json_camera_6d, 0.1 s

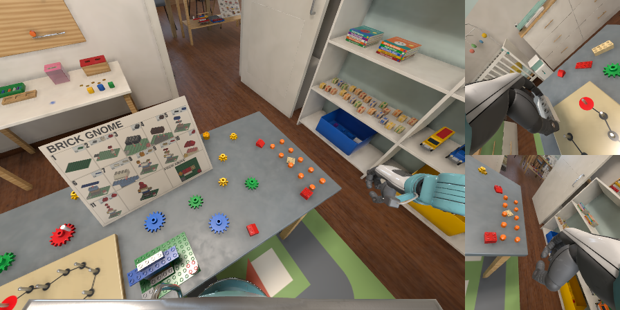R 401 108 540, 0 62 79, 15 -78 61, 2, tips 18 34 106, 18 60 108, 6 43 74. L -536 349 338, 0 62 79, 84 -42 33, 40, tips 15 -9 125, 15 -81 125, 6 -45 63. Base. Head 0 52. Camera 633, 0 -62 -78
{"right": {"position": [0.401, 0.108, 0.540], "rotation": [-0.989, -0.115, 0.092, 0.147, -0.777, 0.612], "gripper": 0.002, "thumb": [0.018, 0.034, 0.106], "index": [0.018, 0.060, 0.108], "middle": [0.006, 0.043, 0.074]}, "left": {"position": [-0.536, 0.349, 0.338], "rotation": [-0.535, -0.664, 0.523, 0.845, -0.420, 0.332], "gripper": 0.040, "thumb": [0.015, -0.009, 0.125], "index": [0.015, -0.081, 0.125], "middle": [0.006, -0.045, 0.063]}, "base": [0.000, 0.000, 0.000], "head": [0.000, 0.901]}

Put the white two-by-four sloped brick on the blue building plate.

{"right": {"position": [0.401, 0.108, 0.540], "rotation": [-0.989, -0.115, 0.092, 0.148, -0.777, 0.612], "gripper": 0.002, "thumb": [0.018, 0.035, 0.106], "index": [0.018, 0.059, 0.108], "middle": [0.007, 0.043, 0.074]}, "left": {"position": [-0.535, 0.349, 0.338], "rotation": [-0.535, -0.663, 0.523, 0.845, -0.420, 0.331], "gripper": 0.025, "thumb": [0.016, -0.027, 0.123], "index": [0.017, -0.062, 0.123], "middle": [0.006, -0.045, 0.063]}, "base": [0.001, -0.003, 0.000], "head": [-0.001, 0.901]}
